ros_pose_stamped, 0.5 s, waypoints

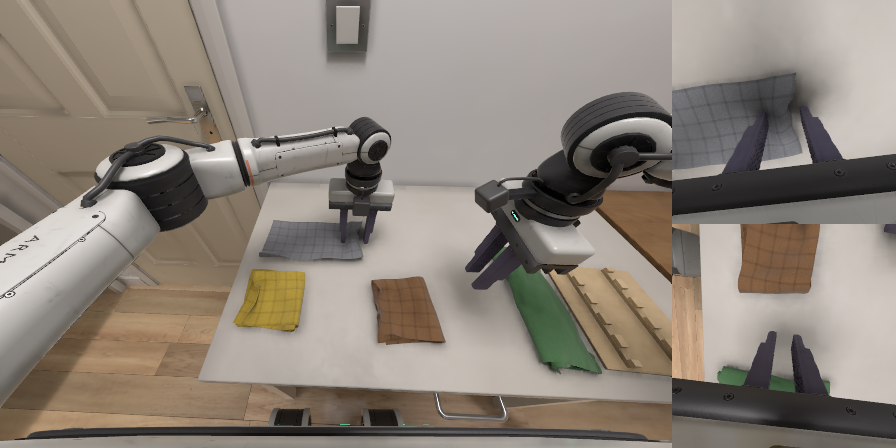R 349 -253 902, 0 0 -100, 100 -3 0, 22. L 504 -46 815, 0 2 -100, -3 -100 -2, 46. Base. Head 0 48. Camera 149 0 1260, 67 0 -74, 0 -100 0
right_pose: {position: {x: 0.3488, y: -0.2535, z: 0.9016}, orientation: {x: 0.718, y: 0.696, z: 0.002, w: 0.000}}
right_gripper: {position: 0.0224}
left_pose: {position: {x: 0.5037, y: -0.0462, z: 0.8150}, orientation: {x: -1.000, y: 0.014, z: -0.001, w: 0.011}}
left_gripper: {position: 0.0459}
base: {forward: 0.0000, left: 0.0000, turn_left: 0.000}
head: {pan: 0.002, tilt: 0.839}

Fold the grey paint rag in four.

left_pose: {position: {x: 0.5037, y: -0.0463, z: 0.8110}, orientation: {x: -1.000, y: 0.015, z: 0.000, w: 0.011}}
